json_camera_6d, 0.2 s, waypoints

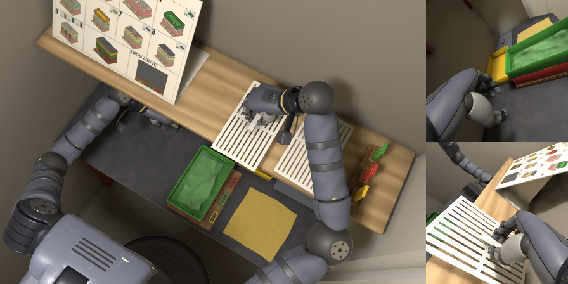R 110 -58 981, -3 35 94, -87 -48 15, 9, tips 16 34 124, 21 58 126, 4 58 126, -13 52 121, -27 53 110. L -151 -50 1329, 15 37 92, -97 -11 20, 34, tips 15 -22 125, 21 -71 125, 4 -71 125, -12 -72 121, -27 -73 110. Base. Camera 2115, 3 -35 -94
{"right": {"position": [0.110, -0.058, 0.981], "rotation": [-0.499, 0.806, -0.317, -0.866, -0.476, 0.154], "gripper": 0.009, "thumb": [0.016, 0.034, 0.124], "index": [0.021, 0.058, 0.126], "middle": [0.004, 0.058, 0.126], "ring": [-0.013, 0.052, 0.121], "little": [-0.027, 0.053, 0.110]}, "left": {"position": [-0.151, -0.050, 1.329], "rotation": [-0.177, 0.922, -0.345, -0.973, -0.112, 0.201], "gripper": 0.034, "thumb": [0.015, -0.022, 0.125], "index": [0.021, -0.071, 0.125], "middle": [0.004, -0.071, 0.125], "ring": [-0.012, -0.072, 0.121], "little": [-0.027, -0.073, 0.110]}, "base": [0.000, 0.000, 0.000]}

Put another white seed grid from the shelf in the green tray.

{"right": {"position": [0.078, -0.040, 0.969], "rotation": [-0.499, 0.797, -0.342, -0.866, -0.476, 0.154], "gripper": 0.000, "thumb": [0.017, 0.054, 0.117], "index": [0.020, 0.047, 0.122], "middle": [0.005, 0.051, 0.122], "ring": [-0.013, 0.052, 0.121], "little": [-0.027, 0.053, 0.110]}, "left": {"position": [-0.151, -0.050, 1.328], "rotation": [-0.177, 0.922, -0.344, -0.973, -0.111, 0.201], "gripper": 0.034, "thumb": [0.015, -0.022, 0.125], "index": [0.021, -0.071, 0.125], "middle": [0.004, -0.071, 0.125], "ring": [-0.012, -0.072, 0.121], "little": [-0.027, -0.074, 0.110]}, "base": [0.000, 0.000, 0.000]}
